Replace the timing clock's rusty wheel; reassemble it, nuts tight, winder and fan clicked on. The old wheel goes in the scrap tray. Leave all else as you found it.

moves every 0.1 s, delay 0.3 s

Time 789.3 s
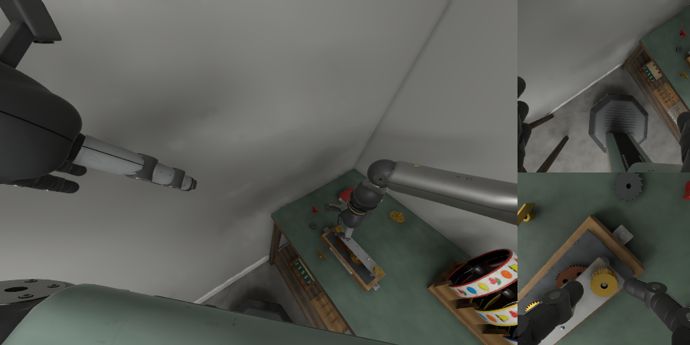C548 R580665323500600500518500598031t500475645i523598633m500523647r477603629e628562277 L460540284507591542599499486126t500576645i523426647m500426647r477426647e381494230

Rt500508497i500503497m500485495r500498502
R499499499500496500500t500517493i500501499m500472487r500494505
R499499500500477500500t500524488i500497502m500462479
R499499499500456500500i500496503m500464480r500494505
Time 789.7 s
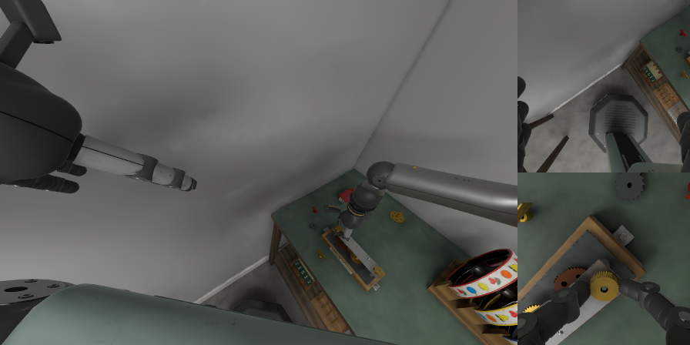C548 R580666324500600500518500598021t500480645i523598633m500519647r477602629e628562277 L460540284507591542599499485126t500576645i523426647m500426647r477426647e381494230

R500499499500446500500t500524488i500496503m500464480r500494505e499493502
R500499499500445500500i500498502r500494505
R499499499500445500500t500523489i500499501r500493505e498489504
R499498499500445500500
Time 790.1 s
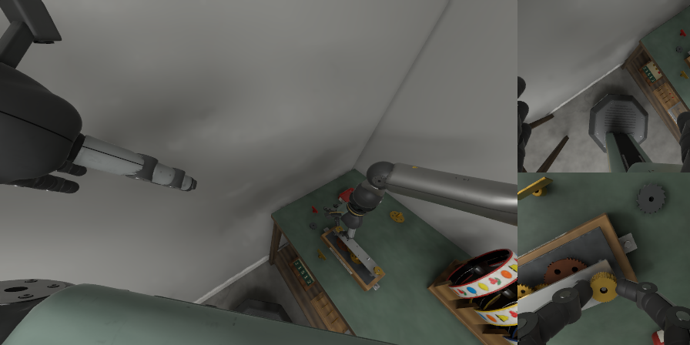C548 R580666324499600500464500593017t500482644i523591639m500517646r477596635e628561278 L460540284507591542599500485126t500576645i523426647m500426647r477426647e381494230

R500498499500445500500
R500499499500445500500r500496502
R500499499501444500500e498491503
R500499499501444500500r500496502
